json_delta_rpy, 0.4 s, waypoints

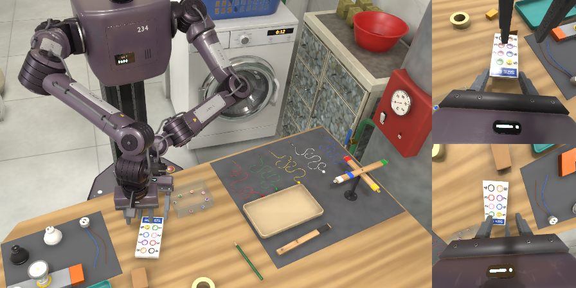R 612 -162 907, 0 0 -100, -34 -94 0, 50. L 573 -113 847, 64 -34 -69, -47 -88 -1, 66. Camera 1280 -311 1850, -63 35 -70, 44 89 5

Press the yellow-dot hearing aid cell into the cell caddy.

{"right": {"position": {"x": 0.3, "y": 1.0, "z": -0.2}, "rotation": {"roll": -0.1, "pitch": 0.0, "yaw": 0.1}}, "left": {"position": {"x": 51.2, "y": 59.6, "z": 2.4}, "rotation": {"roll": -0.1, "pitch": 0.6, "yaw": -27.0}, "grip": 0.51}}
